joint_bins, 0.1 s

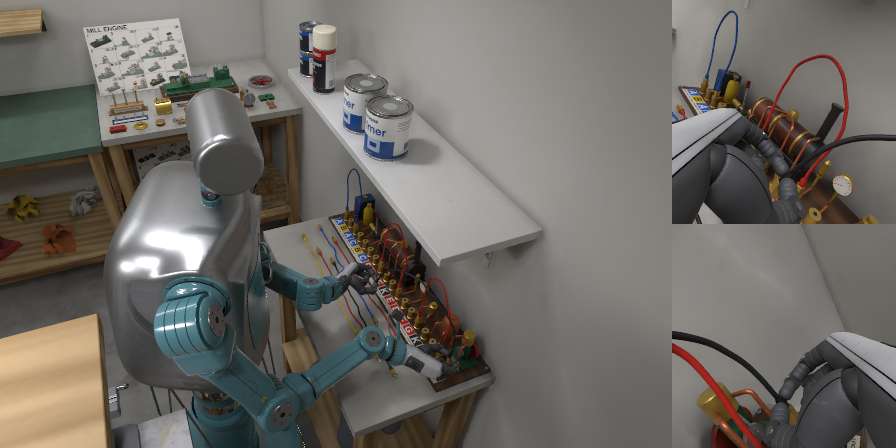R joints 26 0 -42 75 125 51 -26, 612 -37 73, 80 48 -35, 51 -86 -2, 0, tips 18 36 106, 19 56 108, 7 45 64. L joints 2 6 -44 115 112 91 -33, 435 162 117, 91 0 -42, 0 -100 0, 0, tips 18 -36 106, 19 -56 108, 6 -45 64. Torso joints 317. Base. Camera 292 -781 1131, 2 76 -65, 100 0 3

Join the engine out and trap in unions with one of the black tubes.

128 128 128 126 126 126 132 0 128 128 128 128 128 128 128 128 128 128 128 128 128 128 128 128 0 128 128 128 128 128 128 128 128 128 128 128 128 128
